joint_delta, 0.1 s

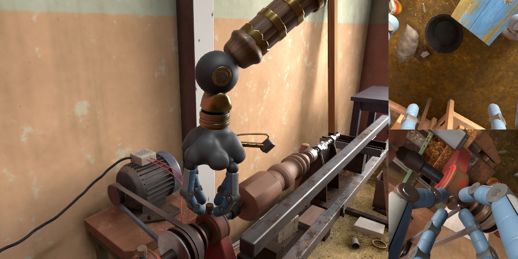R joints 58 58 -115 41 81 -48 -30, 635 -639 825, 5 -5 -100, 91 41 2, 32, tips 0 -25 179, 25 0 179, 0 26 179, -26 0 179. L joints 28 38 -80 99 41 -98 83, 586 -33 1054, 1 -10 -100, -92 -38 3, 195, tips 0 110 179, 110 0 179, 0 -110 179, -110 0 179. Torso joints 644. Camera 802 -101 1171, -23 -92 -30, -97 25 -3

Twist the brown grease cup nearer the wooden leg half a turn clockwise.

R491493505482501504492491t500505500i495500500m500495500r505500500
